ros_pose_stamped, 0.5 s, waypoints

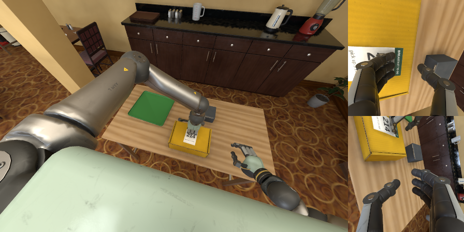R 379 -234 217, 73 36 -59, 66 -13 74, 24, tips 0 -22 145, 23 20 147, 0 20 146, -23 20 146. L 516 -6 121, 30 0 -95, 95 0 30, 48, tips 0 34 145, 23 -31 147, 0 -32 147, -23 -31 147. Base. Head 16 56. Camera 122 16 801, 54 15 -83, 27 -96 0
right_pose: {position: {x: 0.3793, y: -0.2339, z: 0.2166}, orientation: {x: 0.616, y: 0.643, z: 0.428, w: 0.156}}
right_gripper: {position: 0.0241}
right_thumb: {thumb_x: 0.0000, thumb_y: -0.0216, thumb_z: 0.1451}
right_index: {index_x: 0.0230, index_y: 0.0203, index_z: 0.1465}
right_middle: {middle_x: 0.0000, middle_y: 0.0202, middle_z: 0.1464}
right_ring: {ring_x: -0.0230, ring_y: 0.0201, ring_z: 0.1462}
left_pose: {position: {x: 0.5162, y: -0.0064, z: 0.1210}, orientation: {x: 0.700, y: 0.697, z: 0.109, w: 0.109}}
left_gripper: {position: 0.0483}
left_thumb: {thumb_x: 0.0000, thumb_y: 0.0342, thumb_z: 0.1454}
left_index: {index_x: 0.0230, index_y: -0.0306, index_z: 0.1470}
left_middle: {middle_x: 0.0000, middle_y: -0.0317, middle_z: 0.1466}
left_ring: {ring_x: -0.0230, ring_y: -0.0314, ring_z: 0.1468}
base: {forward: 0.0000, left: 0.0000, turn_left: 0.000}
head: {pan: 0.271, tilt: 0.979}

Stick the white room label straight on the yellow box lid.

right_pose: {position: {x: 0.3796, y: -0.2340, z: 0.2165}, orientation: {x: 0.616, y: 0.643, z: 0.427, w: 0.156}}
right_gripper: {position: 0.0497}
right_thumb: {thumb_x: 0.0000, thumb_y: -0.0351, thumb_z: 0.1452}
right_index: {index_x: 0.0230, index_y: 0.0328, index_z: 0.1465}
right_middle: {middle_x: 0.0000, middle_y: 0.0329, middle_z: 0.1464}
right_ring: {ring_x: -0.0230, ring_y: 0.0326, ring_z: 0.1462}
left_pose: {position: {x: 0.4761, y: -0.0056, z: 0.1155}, orientation: {x: 0.701, y: 0.697, z: 0.109, w: 0.109}}
left_gripper: {position: 0.0543}
left_thumb: {thumb_x: 0.0000, thumb_y: 0.0335, thumb_z: 0.1452}
left_index: {index_x: 0.0230, index_y: -0.0388, index_z: 0.1473}
left_middle: {middle_x: 0.0000, middle_y: -0.0365, middle_z: 0.1476}
left_ring: {ring_x: -0.0230, ring_y: -0.0367, ring_z: 0.1477}
base: {forward: -0.0002, left: -0.0001, turn_left: 0.000}
